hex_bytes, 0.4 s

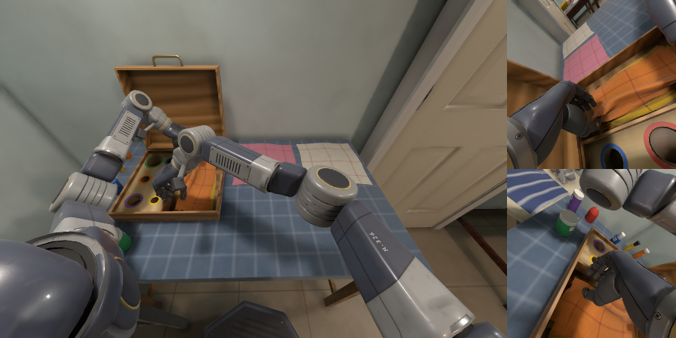R -243 467 328, 1 100 0, -100 1 2, 26, tips 15 27 124, 21 68 126, 4 67 125, -13 67 122, -27 69 109. L -245 469 522, 0 100 0, -100 0 -10, 26, tips 15 -26 125, 21 -67 126, 4 -67 125, -13 -68 121, -27 -69 110. Base. Head 14 46. Camera 534, 0 72 69, 100 0 0

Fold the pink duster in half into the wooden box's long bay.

8387F46078008008009C37FE7BE80080083D8007FF8448008008458007FF8448008368015FE8008008009BE7FE8428007FF7BC7FF8007BC8018007BC8007FF7BC800800800800800800
